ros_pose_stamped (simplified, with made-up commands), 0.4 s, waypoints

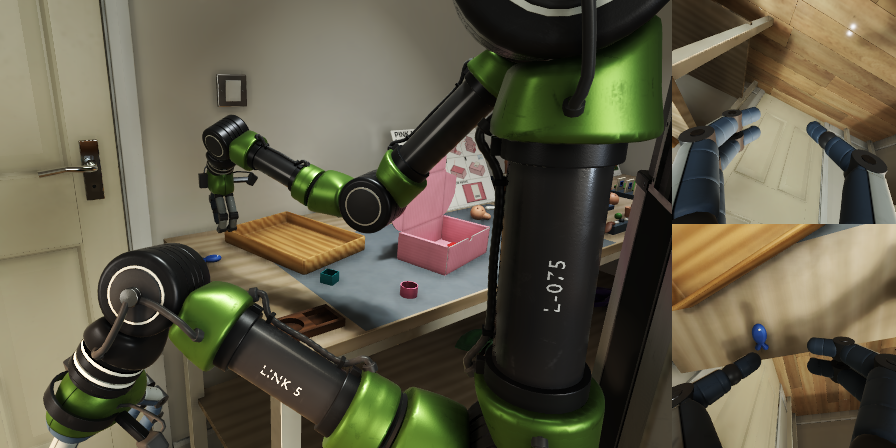R 702 -341 901, 2 -2 -100, -75 66 -3, 45, tips 0 -32 130, 12 30 131, -12 30 131. L 462 240 870, 34 -34 -88, 29 92 -24, 50, tips 0 34 145, 12 -34 146, -12 -33 147. Base. Camera 87 553 1277, 33 -89 -32, -93 -36 3
right_pose: {position: {x: 0.7018, y: -0.3406, z: 0.9015}, orientation: {x: -0.410, y: 0.912, z: -0.012, w: 0.007}}
right_gripper: {position: 0.0448}
right_thumb: {thumb_x: 0.0000, thumb_y: -0.0315, thumb_z: 0.1299}
right_index: {index_x: 0.0115, index_y: 0.0305, index_z: 0.1307}
right_middle: {middle_x: -0.0115, middle_y: 0.0303, middle_z: 0.1305}
left_pose: {position: {x: 0.4618, y: 0.2401, z: 0.8704}, orientation: {x: 0.122, y: 0.961, z: -0.151, w: 0.196}}
left_gripper: {position: 0.0504}
left_thumb: {thumb_x: 0.0000, thumb_y: 0.0340, thumb_z: 0.1454}
left_index: {index_x: 0.0115, index_y: -0.0336, index_z: 0.1463}
left_middle: {middle_x: -0.0115, middle_y: -0.0334, middle_z: 0.1466}
base: {forward: 0.0000, left: 0.0000, turn_left: 0.000}

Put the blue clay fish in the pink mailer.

right_pose: {position: {x: 0.7471, y: -0.3683, z: 0.8419}, orientation: {x: -0.402, y: 0.916, z: -0.001, w: 0.001}}
right_gripper: {position: 0.0452}
right_thumb: {thumb_x: 0.0000, thumb_y: -0.0316, thumb_z: 0.1298}
right_index: {index_x: 0.0115, index_y: 0.0306, index_z: 0.1306}
right_middle: {middle_x: -0.0115, middle_y: 0.0308, middle_z: 0.1307}
left_pose: {position: {x: 0.4623, y: 0.2404, z: 0.8701}, orientation: {x: 0.122, y: 0.961, z: -0.151, w: 0.196}}
left_gripper: {position: 0.0508}
left_thumb: {thumb_x: 0.0000, thumb_y: 0.0333, thumb_z: 0.1455}
left_index: {index_x: 0.0115, index_y: -0.0335, index_z: 0.1473}
left_middle: {middle_x: -0.0115, middle_y: -0.0329, middle_z: 0.1467}
base: {forward: -0.0004, left: -0.0006, turn_left: 0.000}
